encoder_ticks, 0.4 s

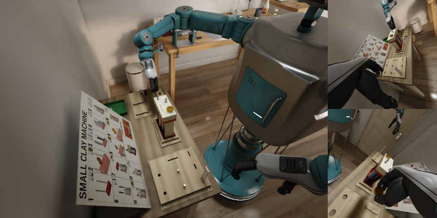R joints 102 59 -97 90 123 -64 -60, 506 -265 171, 0 -1 -100, 14 99 -1, 20, tips 14 29 125, 24 65 125, 7 63 125. L joints 83 85 -60 129 99 -65 -1, 400 281 253, 1 0 -100, -69 72 0, 84, tips 15 3 124, 21 -96 125, 4 -96 125. Torso joints 283. Base. Camera 658 340 667, -22 -65 -72, -94 35 -3
3204,2720,942,3069,3442,1318,1369,20,14,29,125,24,65,125,7,63,125,2998,3013,1368,3519,3179,1304,2033,84,15,3,124,21,-96,125,4,-96,125,283,0,0,2048

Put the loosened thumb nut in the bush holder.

3191,2852,839,3225,3168,1587,1839,5,15,45,120,23,57,123,6,57,122,2996,3012,1366,3519,3177,1305,2032,85,15,3,124,21,-96,125,4,-96,125,284,0,0,2048
